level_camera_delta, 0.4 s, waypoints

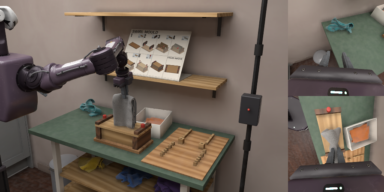R -101 438 1391, 7 98 19, 55 -20 81, 9. L -674 540 1764, 59 71 39, 55 0 -83, 39. Base. Camera 1588, 0 30 95, 100 0 0

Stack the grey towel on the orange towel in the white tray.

R581593592509497495496 L500500500500500500500 B500500500
